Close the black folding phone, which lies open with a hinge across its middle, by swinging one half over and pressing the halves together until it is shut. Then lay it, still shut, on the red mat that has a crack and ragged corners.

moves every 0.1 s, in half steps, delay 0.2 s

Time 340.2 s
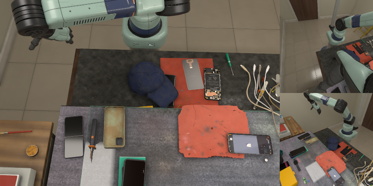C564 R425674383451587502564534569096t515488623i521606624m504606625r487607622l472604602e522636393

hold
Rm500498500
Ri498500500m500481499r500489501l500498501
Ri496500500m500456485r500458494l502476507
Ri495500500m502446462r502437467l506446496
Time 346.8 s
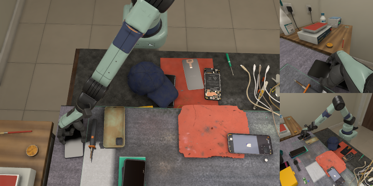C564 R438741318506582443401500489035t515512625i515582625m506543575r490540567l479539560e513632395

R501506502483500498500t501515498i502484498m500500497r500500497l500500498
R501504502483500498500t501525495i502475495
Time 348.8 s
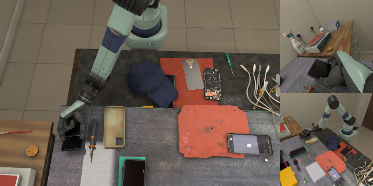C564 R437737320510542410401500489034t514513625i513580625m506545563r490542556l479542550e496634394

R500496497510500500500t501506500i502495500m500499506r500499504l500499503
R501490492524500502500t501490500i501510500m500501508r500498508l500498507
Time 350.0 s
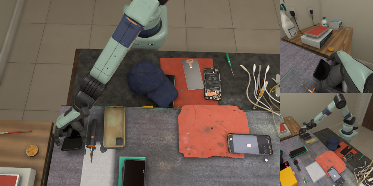C564 R438733315507583445401500488054t515500625i515594626m506544574r490540566l479539560e513628399

R501514489
R501510492
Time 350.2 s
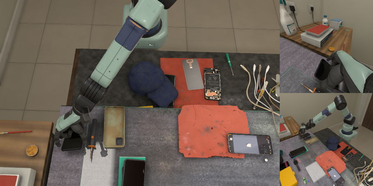C564 R438733313506586450401500488054t515500625i515594626m506544574r490540566l478539560e516630397

hold
hold
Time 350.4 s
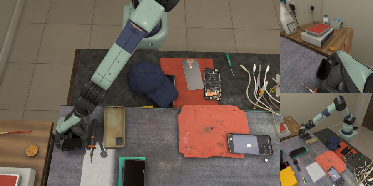C564 R439734312506587450401500488054t515500625i515594626m506544574r490540566l478539560e517632396

R500502500
hold
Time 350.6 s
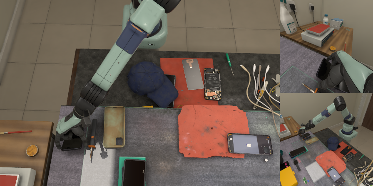C564 R439735312506587450401500489054t515500625i515594626m506544574r490540566l478539560e517632395

hold
Rt500506500i500493500
Rt500509500i500489500
Rt500509500i500489500
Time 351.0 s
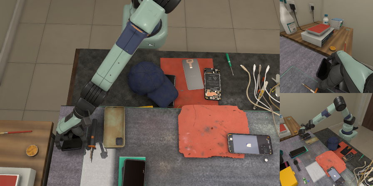C564 R439735312506587450401500489054t515500625i515594626m506544574r490540566l478539560e517632395

Rt500498500i501500500
Rt501504500i501495500m500500499r500500499l500500499
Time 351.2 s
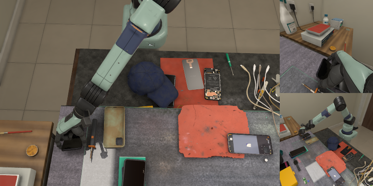C564 R439735312506587450401500489047t515504625i515588625m506544574r490540566l478539560e517632395

Rt501510500i501489500m500500497r500500497l501500497
Rt500514500i500486500
Rt500513500m500500497r500500497l501500497
R500494500t501515499i501485499m500500497r500500497
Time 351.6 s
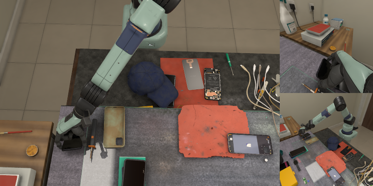C564 R439735312506587450401500488046t515505625i515587625m506544573r490540564l479539558e517632395

R498478501m500500497r500500497l500500498
R498454504m500500497r500500497l500500498
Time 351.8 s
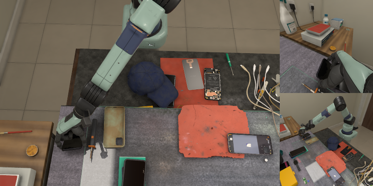C564 R439735312506587450401500488045t515505625i515587626m506544571r490540563l479540557e517632395

R497422512
R495400519t501515500m500500497r500501497l500501498
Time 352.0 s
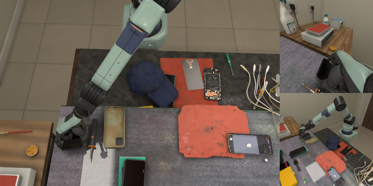C564 R439734312506587450401500489045t515505624i515586625m506544569r490540561l479540555e517632395

R491394527497500500500
R490404530489500499500m500500497l500501498
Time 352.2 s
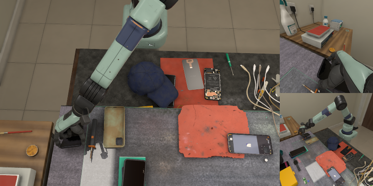C564 R438730313506587450401500488045t515505624i515586625m506544567r490540559l479540554e517630398

R490428530475500497500t501517499i501486499r499501499
R491450525464500495500
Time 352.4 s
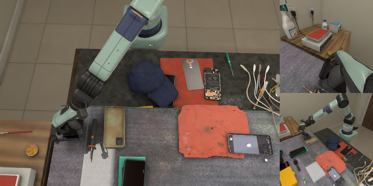C564 R438721314506586450401500489041t515507625i516582625m506544566r490541557l479540553e517625403

R492474519455500494500t500518498m500501499r500501499l500501499
R494486512451500495500t500516498r500502499e434474539
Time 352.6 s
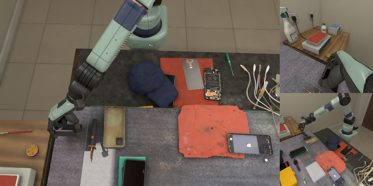C564 R437714317506584446401500489038t515509625i516579625m506544564r490541557l478541552e516621409

R493496508449502496500e430484527
R495502506449500496500e431494513
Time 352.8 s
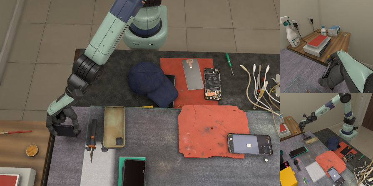C564 R436711318508577437401500488036t516510625i517577625m506544564r490542556l478541551e512617413

R496514511449500494500t501514499i499493500
R498522517455500494500t501513499i499494500
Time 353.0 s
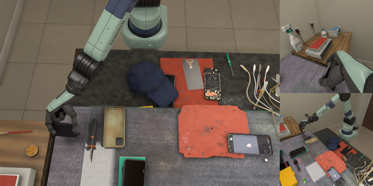C564 R436710318508567427401500489036t515510624i517577625m506545563r490543556l478542551e507616416

R500534523468500494500
R500544526t501512499
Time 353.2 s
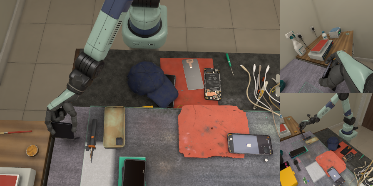C564 R435710319509557418401500489036t515510624i517577625m506545563r490543556l478542551e501616416

R498554527i499494499
R498560524
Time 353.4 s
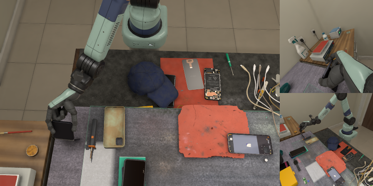C564 R435712320509547412401500489037t515510624i516578625m506545563r490543556l478542551e497617415

R498560517506500501500t498510500i499496500
R498554504517500502500i499495500
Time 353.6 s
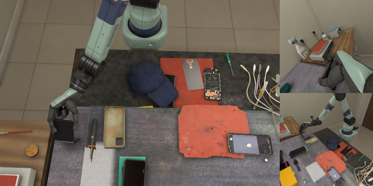C564 R435716322510544411401500489036t518510624i517577625m506545563r490543556l478542551e495618413

R499544488532500503500t497508500i497496500
R501522469541500504500t499508499i499494499
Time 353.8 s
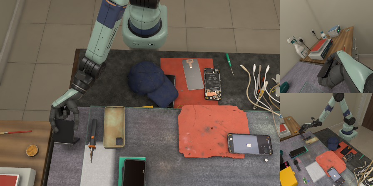C564 R435719323510543410401500489035t519511624i519577625m507545564r490543556l478542551e493620410

R505512464546500504500t500506500i499496500m500500501r500500501l501500501
R504510466549500505500t499504500i498498500m500500503r500499502l501499502
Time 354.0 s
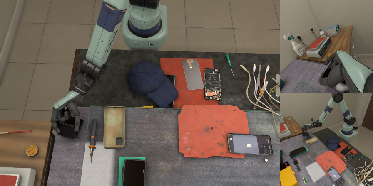C564 R435725323510550414401500489033t516512625i517576625m507545563r490543556l478542551e494622408

R504508479549500505500t499503499i498500500m500499504r500499503l501499503
R504506492544500504500t499502500m499500505r500499504l500499503
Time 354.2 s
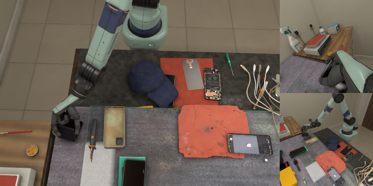C564 R435726321509560421401500489032t516513625i517575625m507545563r490543556l478542551e497622407

Ri499498500m499500505r500499504l500499503
R501502502515500503500m499501504r500499503l500499503
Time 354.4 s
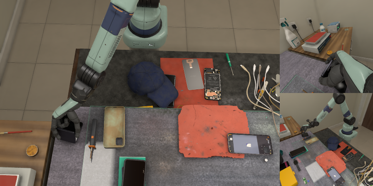C564 R435728319508570429401500489033t516513625i517578625m507544565r490542558l479541553e503622406

Rt500503500i499494500
Rt500505499i499491499m500501501r500500499l500500499
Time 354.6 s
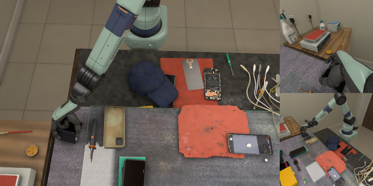C564 R435728319508577437401501489033t516513625i516579625m507543567r490541561l478540555e507623405

Rt500507499i499490499m500501499r500500497l501501498
R502502499500500500500t500506499i499492499r500500498
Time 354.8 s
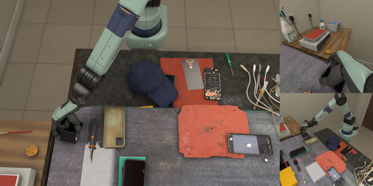C564 R435728319507579439401500489033t516513625i517580625m507543568r490541562l478540556e509623404

R497502500t500502500i500498500r500500501l500500501
R494504502t500499500i500503500m500500501
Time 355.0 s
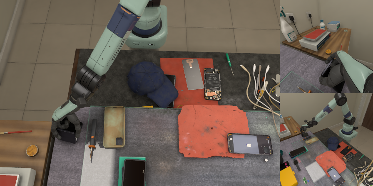C564 R435728319507579439401500489031t516514624i517577625m507543567r490541561l479540555e509624404

R490506503t500497500i500505500
R488506504t500496500i500506500
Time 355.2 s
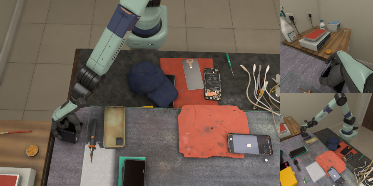C564 R435728319507579439401500489032t517513624i517576625m507543566r490541560l479540555e509624404

R488506504t499488500i499514501m499500502r500500502l500500501
R490502503500502500500t499487500i498518500m499500506l500500502
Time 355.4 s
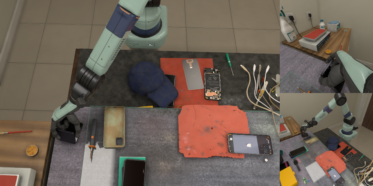C564 R435729319507579439401500489035t517512624i517580625m507543567r490541562l478540556e508624404

R491502505500506500500i498516499m499500507r500500502
R491500505500510500500m499502506r500500502
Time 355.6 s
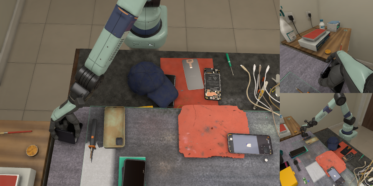C564 R434729320507579439401500489043t516507625i517587626m507543567r490541562l478540556e507624404

R492502506500516500500i499499500m500501503l501500501
R496500508500520500500i500495501m500500501
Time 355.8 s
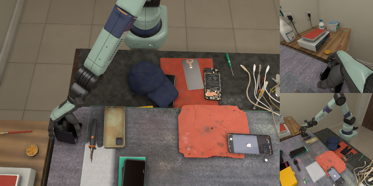C564 R433729320506579439401500490057t516499625i515599625m506543572r490541564l478540558e507624403

R497498510500526500500t499500500i500495501m500500499r500499501l500499501
R500496510500534500500m500500499l500499501
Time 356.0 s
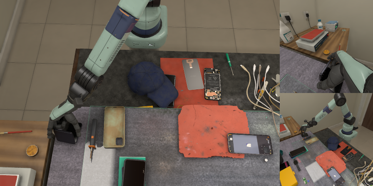C564 R432729320504579439400500493060t516498624i515601625m506544575r490541565l478540558e509625402

R503496510500538500500i500499500
R506496508501540502500
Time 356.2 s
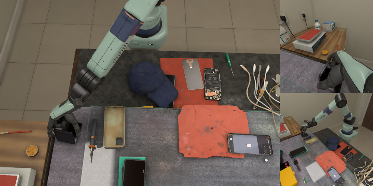C564 R432729321501579439400500500058t515497624i515598626m506544575r490541565l479540559e515627400

R506494505501532502500
hold
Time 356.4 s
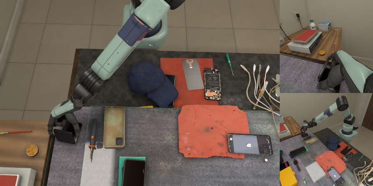C564 R431729322495579439400501510058t515497624i515596626m506544574r490540566l479539559e525633397

hold
hold
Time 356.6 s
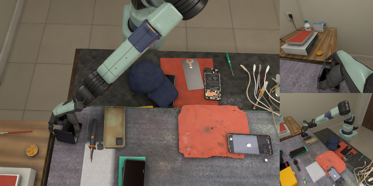C564 R432729323488579440402500520058t515497624i515596626m506544574r490540566l479539559e534640394

hold
R502498496500496500500t500502500i500498500
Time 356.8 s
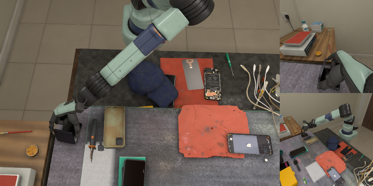C564 R432729323486579441403500523058t515497624i515596626m506544574r490540566l479539559e538642393

R501494492502494499500t500503501i500497501
R501494492502494499500t500508501i500492501m500500498r500500498l500500498
